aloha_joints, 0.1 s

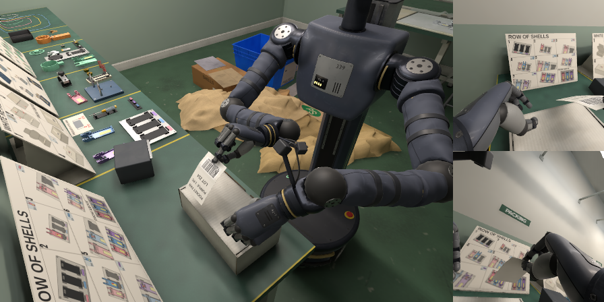R joints 55 5 -67 97 -46 -95 83, 636 -4 206, 87 -17 -46, 39 -33 86, 0, tips 17 41 123, 19 51 125, 7 45 63, -10 43 56, -22 42 50. L joints 70 34 -55 75 77 -53 38, 706 115 147, 1 -62 -78, -100 7 -7, 12, tips 15 -26 125, 15 -62 126, 6 -44 74, -10 -41 66, -22 -40 59. Torso joints 591. Base. Camera 962 373 670, -52 -54 -66, -71 70 -2
[1.215, 0.601, -0.967, 1.308, 1.336, -0.926, 0.669, 0.13, 0.015, -0.026, 0.125, 0.015, -0.062, 0.126, 0.006, -0.044, 0.074, -0.010, -0.041, 0.066, -0.022, -0.040, 0.059, 0.963, 0.092, -1.174, 1.692, -0.794, -1.652, 1.441, 0.00, 0.017, 0.041, 0.123, 0.019, 0.051, 0.125, 0.007, 0.045, 0.063, -0.010, 0.043, 0.056, -0.022, 0.042, 0.050, 0.591, 0.000, 0.000, 0.000]

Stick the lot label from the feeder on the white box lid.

[1.215, 0.601, -0.967, 1.309, 1.335, -0.925, 0.670, 0.05, 0.015, -0.031, 0.125, 0.016, -0.056, 0.126, 0.006, -0.044, 0.073, -0.010, -0.041, 0.066, -0.022, -0.040, 0.060, 0.952, 0.044, -1.188, 1.628, -0.822, -1.638, 1.485, 0.00, 0.020, 0.053, 0.119, 0.020, 0.038, 0.120, 0.007, 0.045, 0.063, -0.010, 0.043, 0.055, -0.021, 0.041, 0.051, 0.591, 0.000, 0.000, 0.000]
